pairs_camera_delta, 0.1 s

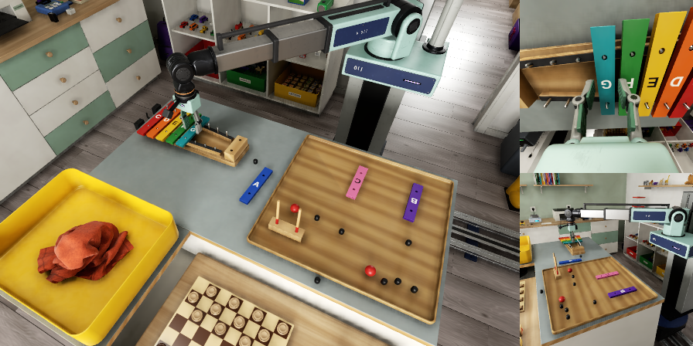R -236 -163 1125, 0 65 76, -88 -36 31, 39. Camera 812, 0 -65 -76

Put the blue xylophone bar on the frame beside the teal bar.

position x=+0 y=+0 z=+0 rotation rx=+0.1 ry=+0.0 rz=+0.1
